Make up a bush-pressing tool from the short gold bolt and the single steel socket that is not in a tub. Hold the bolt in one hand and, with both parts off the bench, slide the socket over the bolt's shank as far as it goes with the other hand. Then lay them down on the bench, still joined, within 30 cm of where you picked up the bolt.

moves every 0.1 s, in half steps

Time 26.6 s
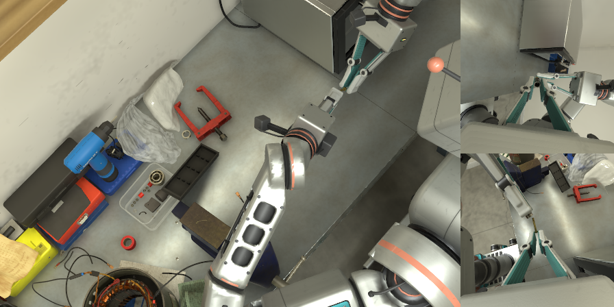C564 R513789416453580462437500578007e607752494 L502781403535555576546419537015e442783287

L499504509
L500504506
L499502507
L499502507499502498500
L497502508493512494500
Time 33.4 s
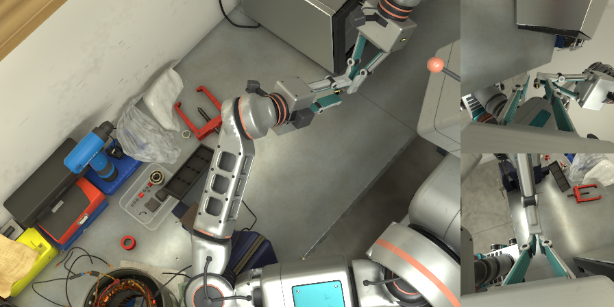C564 R513789416454580462437500577007e607753494 L505786411567558548545418537040e439788309

hold
L497496497
L487486490
R500502500 L473470481
R500516500503500497500e496494495 L455446469
R503536501507500491500e490490491 L442426459e504464468
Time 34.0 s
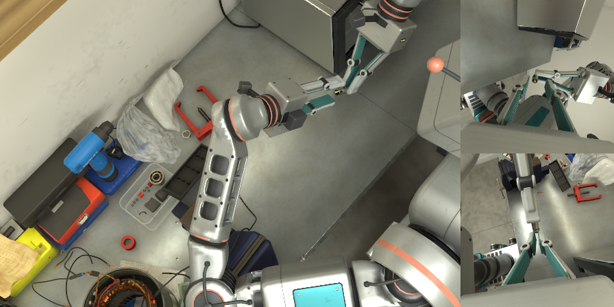C564 R513789416454580462437500577007e607752494 L502782409566558548545418537040e439786306

R508570503516500481500 L438422454
R513602506524500473500 L438430454
R516626507530500466500 L449448460
R516640508533500463500 L458464470
R517646510534502461500 L473478481
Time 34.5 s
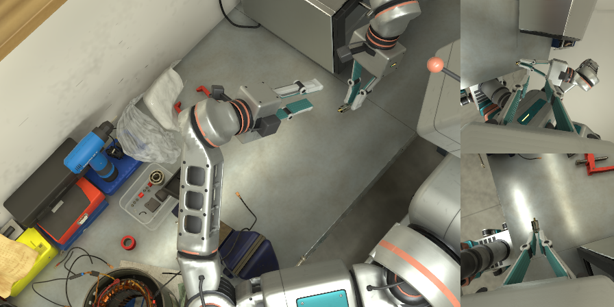C564 R515809417470592475436500577007e598750489 L490770400566557548545418536040e440780300

R519644510534502461500
R516634508531500464500
R513616506528500469500
R509588505521500478500
R505560502512500487500
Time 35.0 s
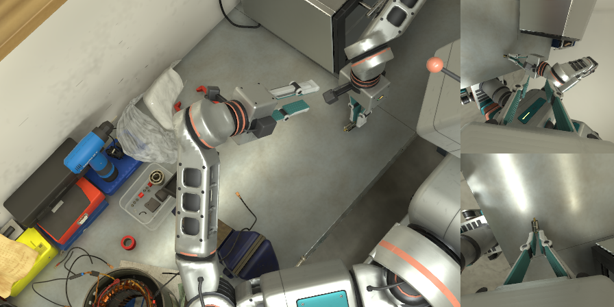C564 R518837419495600495437500577007e581751480 L489768399567558548545418537040e440780300

R503536501
R500520500
R500510500
hold
hold
hold
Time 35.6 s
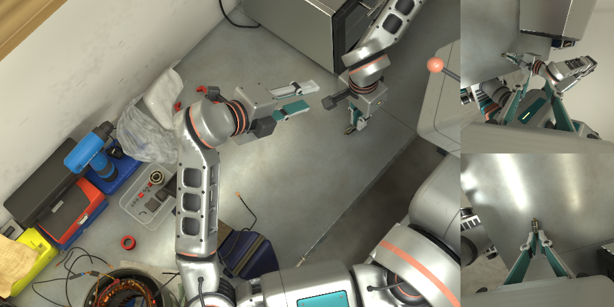C564 R518840419496600496437500577007e578753479 L489768399567558548545418537040e440780300

R500500500500500500516
hold
hold
hold
R501492502
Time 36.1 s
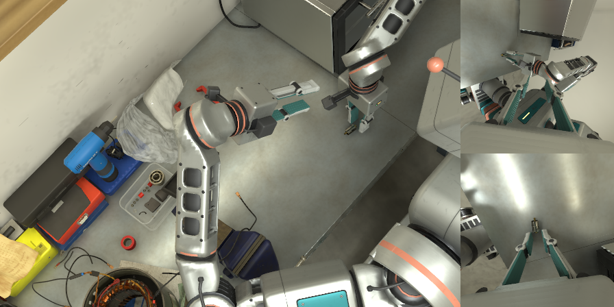C564 R518840419496600496437500577023e578753479 L489768399567558548545418537040e440780300

R503478503
R507454506e522466495
R512428508e533454497
R512410508e536448492
R509404505e533452491
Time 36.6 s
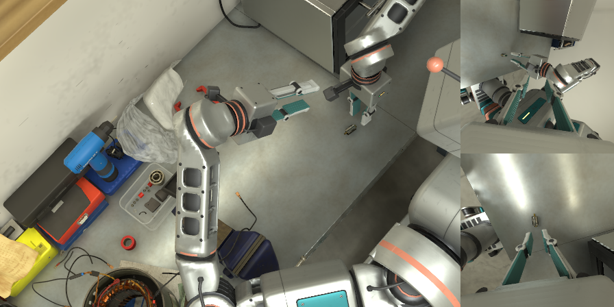C564 R519832420496600496437500577023e583746478 L489768399567558548545418537040e440780300

R505416502
R501434502
R500456500
hold
R500490500
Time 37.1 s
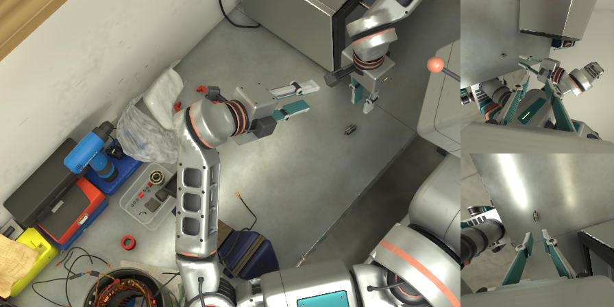C564 R520818420496600496437500577024e587741477 L489768399567558548545418537040e440780300

hold
hold
hold
hold
hold
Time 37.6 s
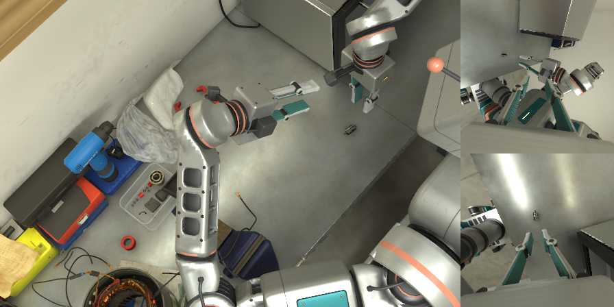C564 R520817420496600496437500577024e587740477 L489768399567558548545418537040e440780300

hold
hold
hold
